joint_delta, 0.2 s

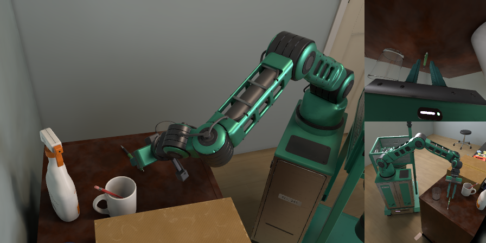R joints -72 54 2 67 66 42 45, 705 531 37, 60 -27 -76, 43 90 2, 32. Camera 276 1173 801, 33 -71 -62, -89 -46 6

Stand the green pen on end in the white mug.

R497506494495501507487500
